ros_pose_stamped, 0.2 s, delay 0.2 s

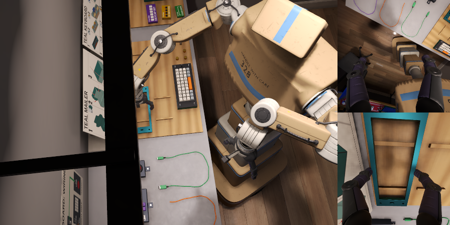R 458 -349 27, -1 0 -100, -88 47 1, 94, tips 0 -56 146, 0 54 147. L 353 208 472, 0 0 -100, 0 -100 0, 126, tips 0 75 146, 0 -74 147. Base. Camera 721 395 1633, -21 -37 -91, -83 56 -3
right_pose: {position: {x: 0.4585, y: -0.3489, z: 0.0271}, orientation: {x: 0.515, y: -0.857, z: -0.002, w: 0.005}}
right_gripper: {position: 0.0935}
right_thumb: {thumb_x: 0.0000, thumb_y: -0.0563, thumb_z: 0.1462}
right_index: {index_x: 0.0000, index_y: 0.0539, index_z: 0.1470}
left_pose: {position: {x: 0.3530, y: 0.2077, z: 0.4723}, orientation: {x: 1.000, y: 0.000, z: -0.001, w: 0.000}}
left_gripper: {position: 0.1261}
left_thumb: {thumb_x: 0.0000, thumb_y: 0.0746, thumb_z: 0.1460}
left_index: {index_x: 0.0000, index_y: -0.0740, index_z: 0.1466}
base: {forward: 0.0000, left: 0.0000, turn_left: 0.000}

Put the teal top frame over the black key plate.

right_pose: {position: {x: 0.4556, y: -0.3489, z: 0.0685}, orientation: {x: 0.515, y: -0.857, z: -0.001, w: 0.005}}
right_gripper: {position: 0.0786}
right_thumb: {thumb_x: 0.0000, thumb_y: -0.0343, thumb_z: 0.1456}
right_index: {index_x: 0.0000, index_y: 0.0199, index_z: 0.1440}
left_pose: {position: {x: 0.3531, y: 0.2077, z: 0.4723}, orientation: {x: 1.000, y: 0.000, z: -0.001, w: 0.000}}
base: {forward: 0.0002, left: 0.0001, turn_left: 0.000}
